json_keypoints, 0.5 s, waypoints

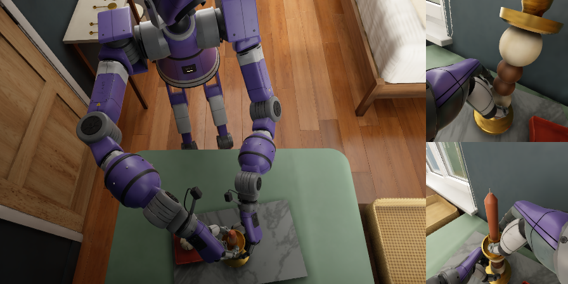R 692 17 1039, -11 56 -82, 98 19 0, 14, tips 15 28 125, 15 69 126, 7 44 74, -10 40 66. L 690 25 864, 34 -63 -70, -88 -47 -1, 29, tips 17 -16 124, 16 -76 125, 6 -45 63, -10 -43 55. Base. Camera 813 16 1828, -48 1 -88, 19 98 -9
{"right": {"points": [705.0, -50.4, 1137.6, 675.2, 14.0, 1039.4, 708.5, 20.5, 1039.4], "thumb": [15.4, 27.5, 124.8], "index": [15.0, 69.3, 125.5], "middle": [6.7, 43.7, 74.0], "ring": [-9.9, 40.0, 65.6]}, "left": {"points": [649.5, 100.5, 947.7, 668.7, 13.8, 863.4, 712.1, 37.0, 863.7], "thumb": [16.6, -16.1, 124.4], "index": [16.3, -75.9, 125.3], "middle": [6.3, -44.7, 63.1], "ring": [-9.9, -43.0, 55.5]}, "base": [0.0, 0.0, 0.000]}

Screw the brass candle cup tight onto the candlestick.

{"right": {"points": [665.7, -46.3, 1135.6, 681.2, 20.8, 1036.8, 699.8, 13.5, 1036.7], "thumb": [16.5, 43.8, 119.8], "index": [17.3, 52.5, 120.3], "middle": [6.7, 43.8, 69.2], "ring": [-9.9, 40.6, 60.7]}, "left": {"points": [649.5, 99.4, 942.2, 674.7, 17.4, 856.7, 704.9, 33.7, 856.8], "thumb": [14.2, -42.2, 118.4], "index": [18.2, -51.1, 119.4], "middle": [6.3, -44.7, 63.0], "ring": [-9.9, -42.2, 56.2]}, "base": [-0.2, 0.1, 0.000]}
